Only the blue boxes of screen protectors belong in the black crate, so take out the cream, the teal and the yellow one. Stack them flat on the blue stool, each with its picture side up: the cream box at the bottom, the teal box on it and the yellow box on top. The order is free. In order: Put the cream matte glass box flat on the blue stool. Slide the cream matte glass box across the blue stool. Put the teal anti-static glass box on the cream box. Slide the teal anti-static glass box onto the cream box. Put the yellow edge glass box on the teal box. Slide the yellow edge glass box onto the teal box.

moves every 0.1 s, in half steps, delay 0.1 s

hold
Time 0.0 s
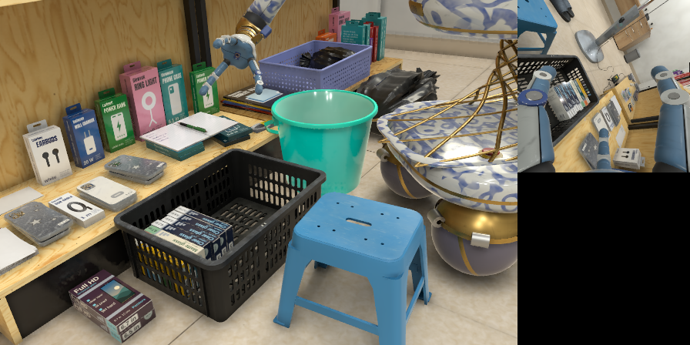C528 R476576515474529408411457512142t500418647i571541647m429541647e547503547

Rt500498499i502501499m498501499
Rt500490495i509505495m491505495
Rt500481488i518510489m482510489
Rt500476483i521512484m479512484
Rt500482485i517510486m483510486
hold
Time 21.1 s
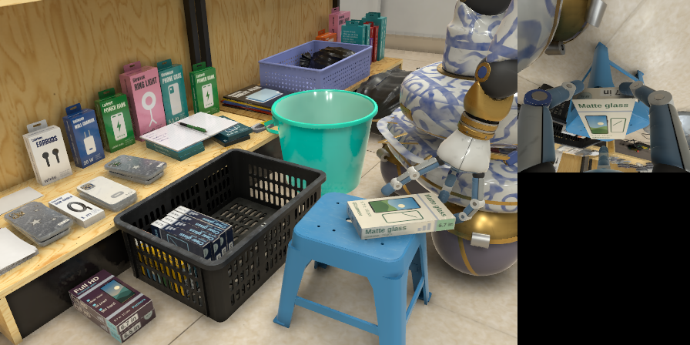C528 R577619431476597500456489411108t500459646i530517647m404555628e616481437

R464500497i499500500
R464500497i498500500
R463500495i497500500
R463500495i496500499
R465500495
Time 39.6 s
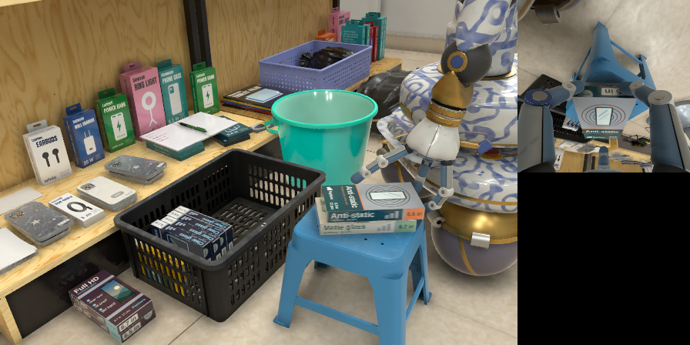C528 R564613432476597499454488412108t500459646i530517647m404555628e601475444

R490498499
hold
Ri500499499
R502498500
R506476499500498500500i502499499
R508446501502496500500i501500500
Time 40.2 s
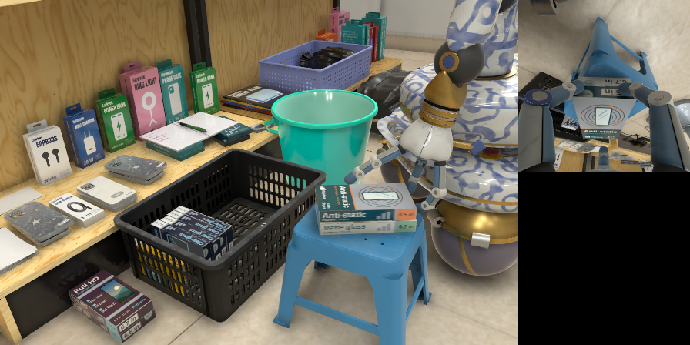C528 R561613432476597499454488412107t500459646i528517646m404555628e597474445

R476434506510486501500
R435440510518472502500
R415450514522464502500
R411458516522462502500
R409466518524460504500
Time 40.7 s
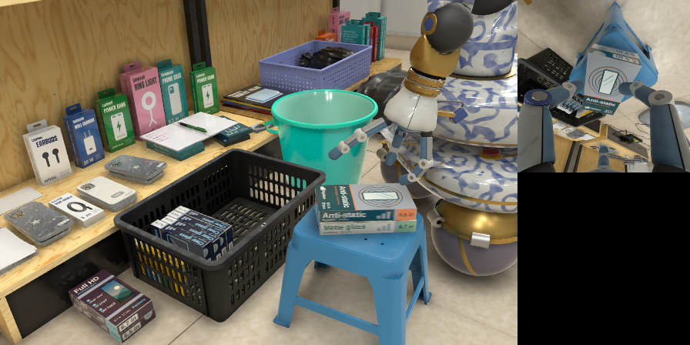C528 R550598434473596505472497404107t500459646i529517646m404555628e583466465

R407476520527458506500
R406488523527456506500
R404496527527456506500
R406498526527456508500
R410500524527454508500
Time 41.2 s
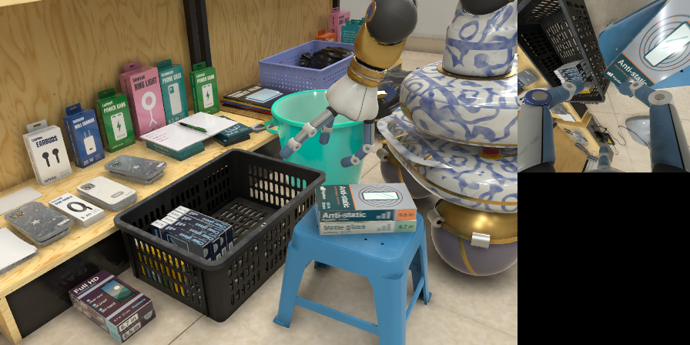C528 R524592440465592516512521403107t500459646i529517646m404555628e573469470

R414504524527454508500
R416508526527456508500
R416512526527456508500
R416516528527454508500
R418520527527454508500
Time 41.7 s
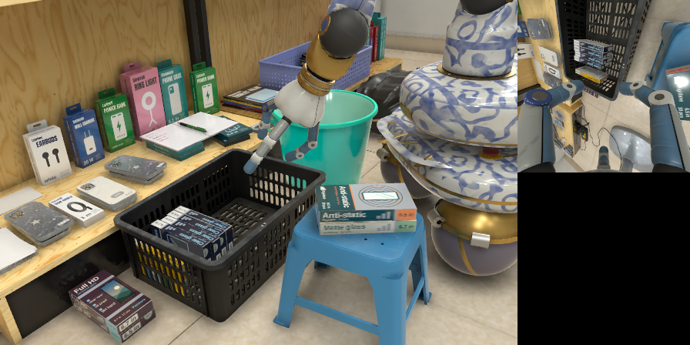C528 R499593447452585521547545425107t500459646i529517646m404555628e564475470

R420522527525454506500
R422524527525454506500
R422526527527454508500
R422532527527454508500
R424536527525454508500
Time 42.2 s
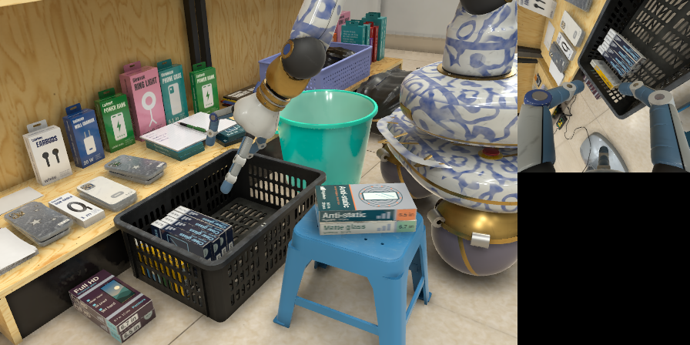C528 R476599455439577518569563465107t500459646i529517646m404555628e555485469

R428540525523460506500
R430546524518466504500
R432554524516468505500
R436560524516470505500
R436564522516472505500
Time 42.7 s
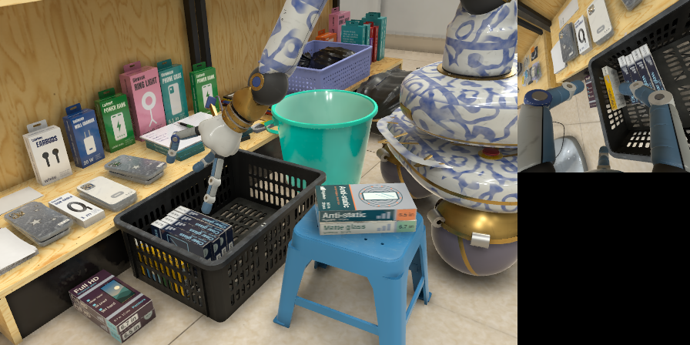C528 R456611462431571511572569504107t500459646i529517646m404555628e544500470

R438562522514472505500
R459542516508480503500
R486518505
hold
hold
